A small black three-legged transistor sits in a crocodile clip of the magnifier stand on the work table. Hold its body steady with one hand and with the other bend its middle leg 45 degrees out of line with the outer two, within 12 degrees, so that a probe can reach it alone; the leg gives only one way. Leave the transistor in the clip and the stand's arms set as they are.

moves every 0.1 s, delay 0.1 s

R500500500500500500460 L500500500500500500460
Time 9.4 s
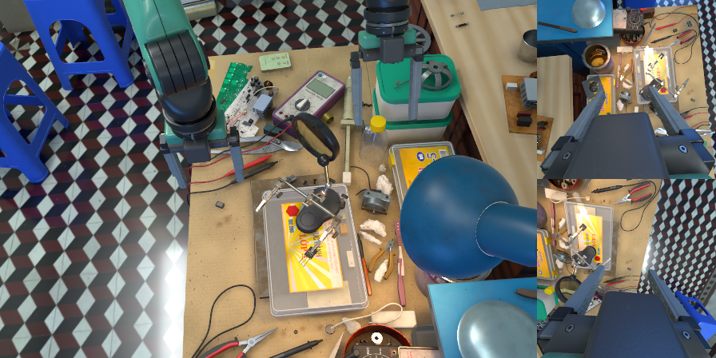C558 R465660352500600500400500491080e448556392 L537660379504588452400500491080e530566455

R503502504501499498460 L498500501500502500460
R508504511502498495460 L494499503501504500460
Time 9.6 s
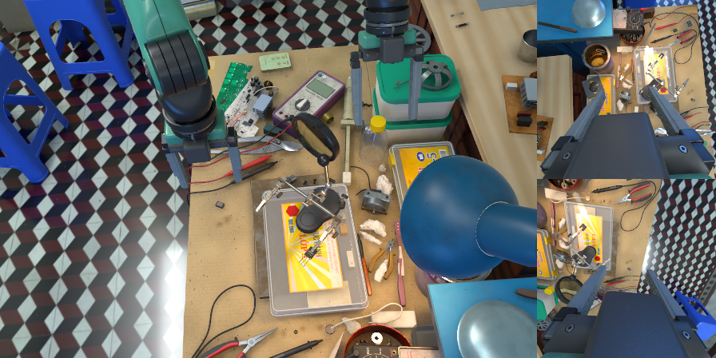C558 R465661352501600500400501490060e448556392 L537660379504588452400500491074e530566455

R515508522503497490460 L488498506502508499462
R523510531503495485470 L482497509503512499500
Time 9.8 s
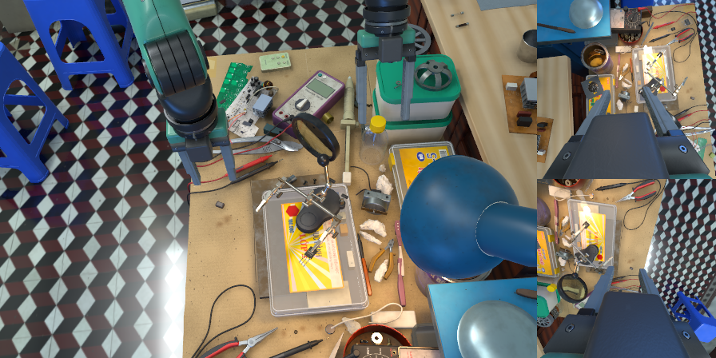C558 R468662356506600502401506489031e447558394 L535659380503588453400501495046e530566456

R527510537504494482500 L479497512504515499500
R529507538503494480500 L477496513504516499500
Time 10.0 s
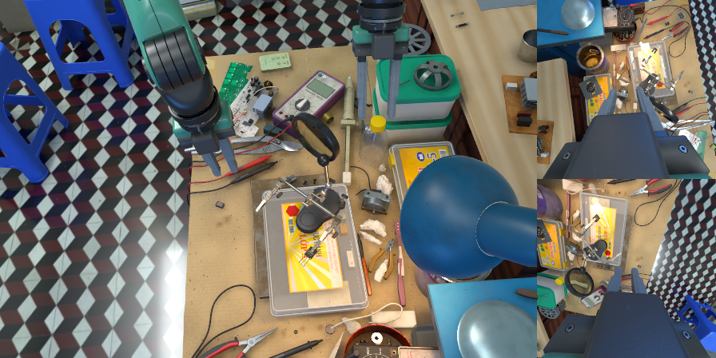C558 R473664362516599504403517485016e445561399 L531659382499589455400501505036e531566458

R529503537502494480500 L477496513503517499500
R528499537501495479500 L477496514503517500500
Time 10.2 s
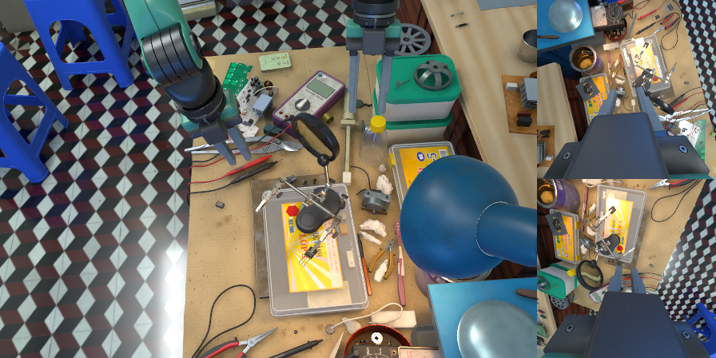C558 R477665367525597505405526483016e444562402 L528658384497590457401502512036e531566459

R527495535499495479500 L478495516503518500500
R525491533498496479500 L478494516503518500500
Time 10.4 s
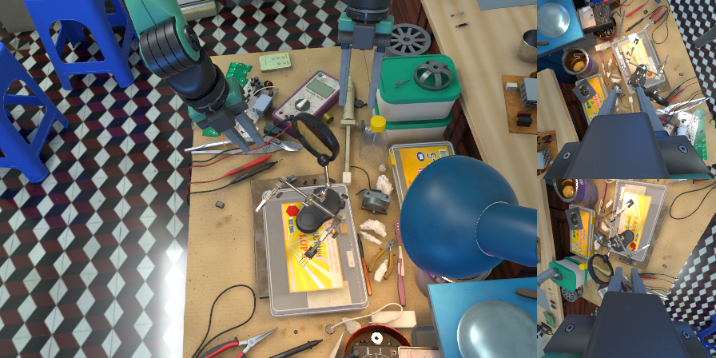C558 R483664374537593506410538480016e442564407 L524657387492591459403502523036e533565461

R524487531497497479500 L478494518503518499500
R522483529496497479500 L479494518503518500500
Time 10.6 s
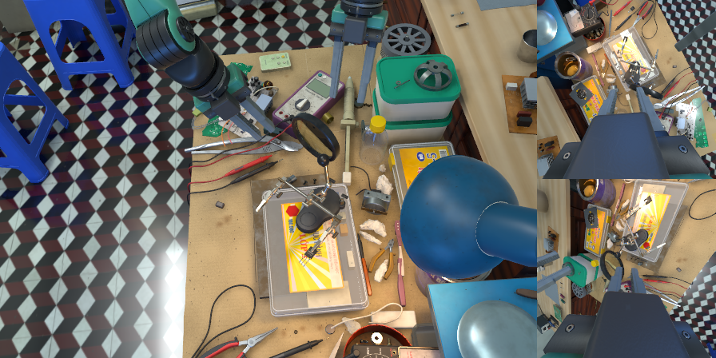C558 R487663379549587506416549476016e439566414 L521656390488592462406502534036e534564462

R520480527495498479500 L479493519503519500500
R517477525494499479500 L480493521503520500500
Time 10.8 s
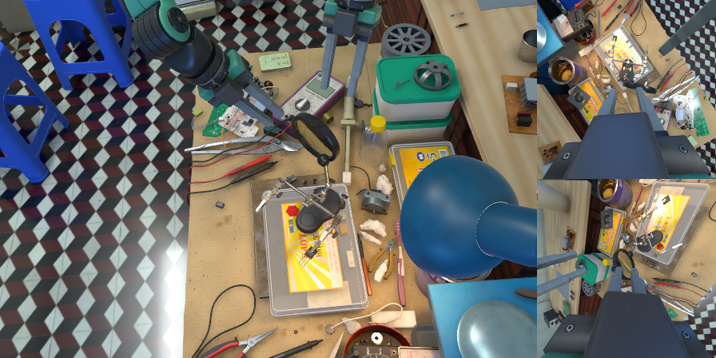C558 R492659384560580504423558473016e436567420 L517655393484593465411502545036e536564464

R514477521494500482500 L482493519503518500500
R510480515495501486500 L487495515502514500500
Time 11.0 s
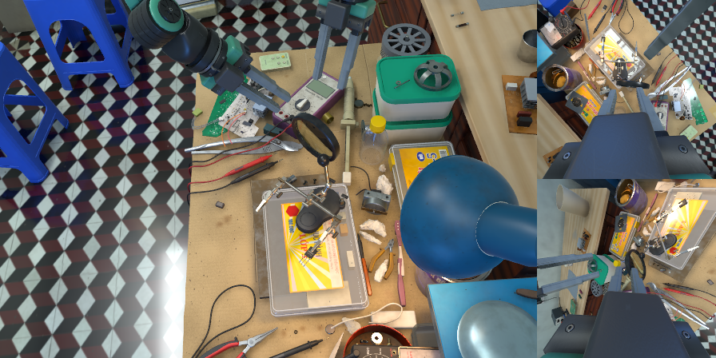C558 R495655389569572501431566470016e434568426 L513654397481593469417501556036e537563466

R506487509497501491500 L491496508501508501500
hold
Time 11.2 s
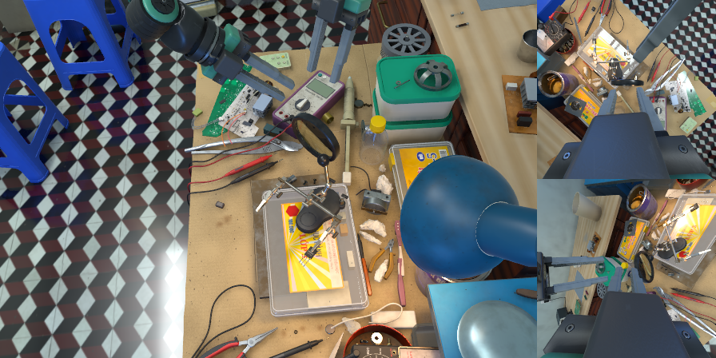C558 R497652391575567498436570468016e432568431 L511653400478594472422501563036e539563467

hold
L500500500500500500500
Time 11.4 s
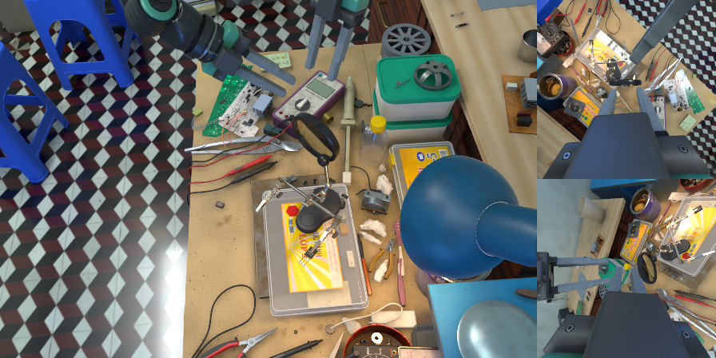C558 R497651392576565497438571468016e431568432 L511652401477593473423500564036e539562467

hold
hold
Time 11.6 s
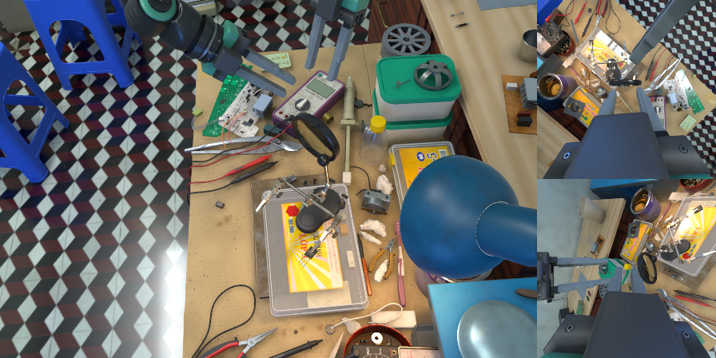C558 R497651392576565497438572468016e431568432 L511652401477593473423500564036e539562467

B504499500
B513498500
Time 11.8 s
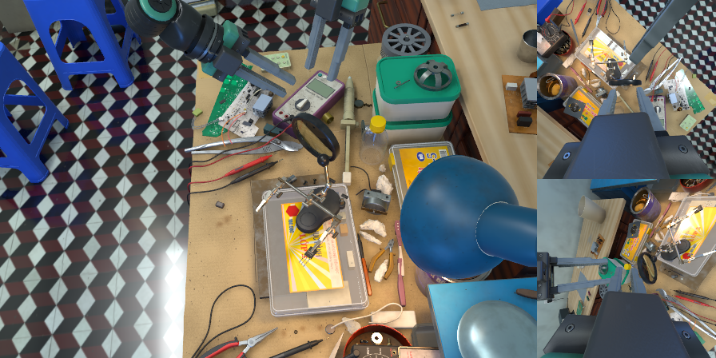C558 R497651392576565497438572468016e431568432 L511652401477593473423500564036e539562467

B527496500
B540493500
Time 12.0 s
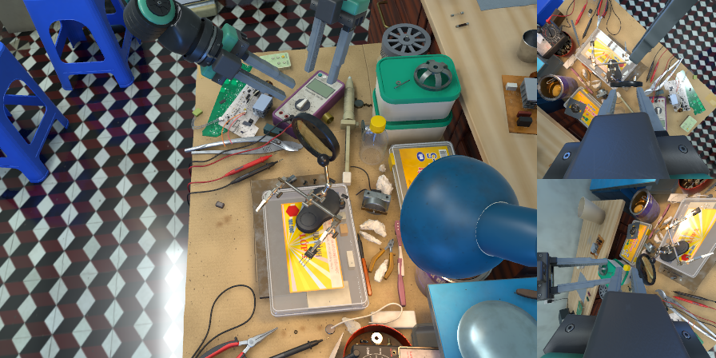C558 R497651389576565497438572468016e431568430 L510652398477593473423500564036e539562465

R500499498 B550491500
B557490500
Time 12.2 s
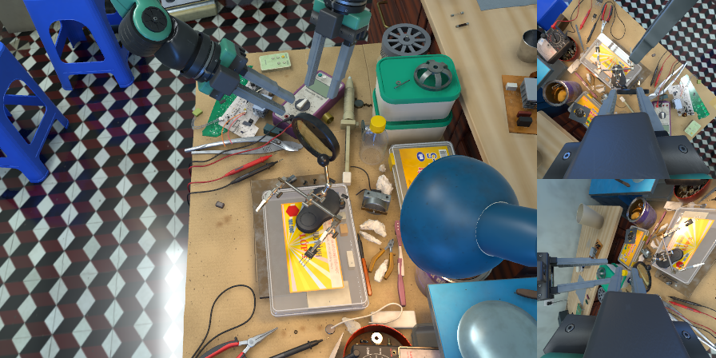C558 R496651379576565497438572468016e430568422 L510652388477593473423500564036e539562457

B561489500
B563489499
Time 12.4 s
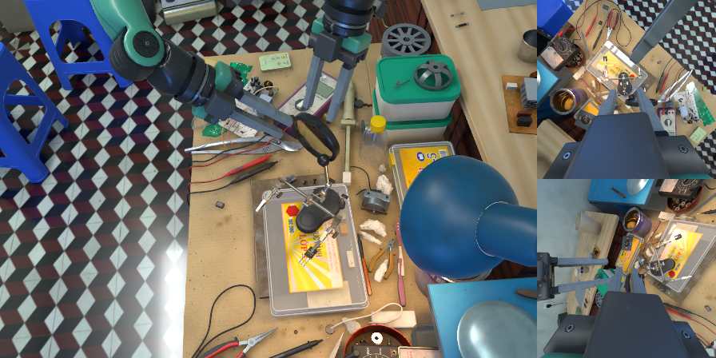C558 R495651367576565497438572468016e429568410 L509652375477593473423500564036e538562445

B560490499
B555491500
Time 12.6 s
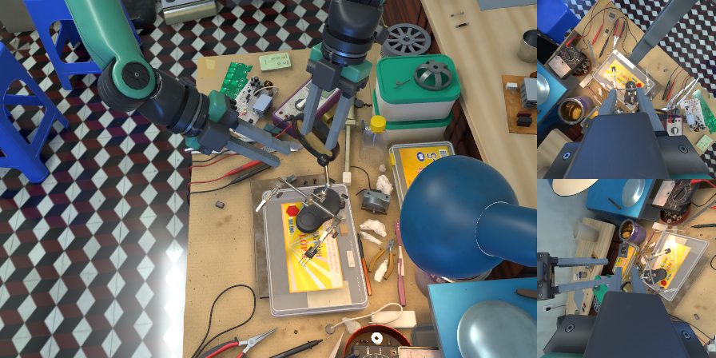C558 R494651353576565497438571468016e428568397 L507652361477593473423500564036e537562431

B547492500
B536494500
